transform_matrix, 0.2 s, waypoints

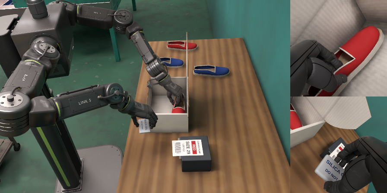R 396 -369 193, 0 0 -100, 100 3 0, 36, tips 13 12 104, 17 61 105, 4 61 105, -11 60 102, -23 59 92. L 556 -120 40, -1 -2 -100, -82 57 0, 0, tips 12 -32 103, 18 -46 105, 3 -43 105, -10 -40 103, -24 -41 92. Base. Camera 387 -1062 895, 3 77 -64, 99 -12 -10
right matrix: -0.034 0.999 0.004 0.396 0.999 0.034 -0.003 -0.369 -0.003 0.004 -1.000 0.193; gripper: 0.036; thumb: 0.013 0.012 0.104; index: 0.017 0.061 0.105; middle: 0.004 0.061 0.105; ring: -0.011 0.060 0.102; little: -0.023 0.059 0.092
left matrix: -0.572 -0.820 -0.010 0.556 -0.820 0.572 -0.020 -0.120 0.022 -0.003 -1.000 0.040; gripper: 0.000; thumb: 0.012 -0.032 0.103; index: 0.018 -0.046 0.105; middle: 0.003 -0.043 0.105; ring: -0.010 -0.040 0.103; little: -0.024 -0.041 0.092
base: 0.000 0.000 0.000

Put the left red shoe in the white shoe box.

right matrix: -0.044 0.999 0.002 0.396 0.999 0.044 -0.002 -0.369 -0.002 0.002 -1.000 0.192; gripper: 0.022; thumb: 0.013 0.027 0.102; index: 0.018 0.054 0.104; middle: 0.004 0.057 0.104; ring: -0.011 0.057 0.102
left matrix: -0.571 -0.821 -0.007 0.556 -0.821 0.571 -0.022 -0.120 0.022 -0.007 -1.000 0.038; thumb: 0.012 -0.060 0.088; index: 0.016 -0.024 0.093; middle: 0.004 -0.032 0.098; ring: -0.009 -0.035 0.100; little: -0.023 -0.041 0.092
